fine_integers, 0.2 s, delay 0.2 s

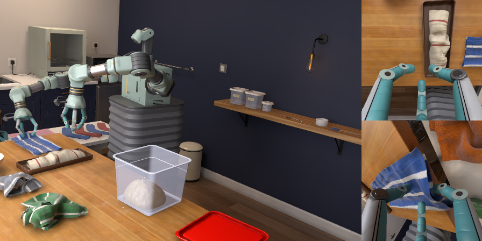R 623 -222 921, -8 48 -88, -79 -57 -24, 43, tips 0 -32 145, 25 14 145, -24 13 145. L 542 245 1090, 8 1 -100, 63 -77 5, 34, tips 0 25 147, 22 -12 147, -22 -13 146. Base. Camera 1128 1793 1579, -59 -77 -25, -80 59 9
62341,-22161,92111,-24379,11593,3973,4252,0,-3187,14521,2492,1434,14497,-2361,1342,14488,54199,24544,109004,29381,10473,1221,3441,0,2527,14663,2159,-1243,14654,-2211,-1255,14641,0,0,0

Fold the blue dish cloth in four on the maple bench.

62360,-22415,92305,-24793,11777,3632,3677,0,-2695,14673,2254,1268,14671,-2180,1215,14705,54201,24549,109003,29389,10475,1224,3420,0,2465,14662,2087,-1262,14646,-2139,-1274,14633,-3,-13,-4
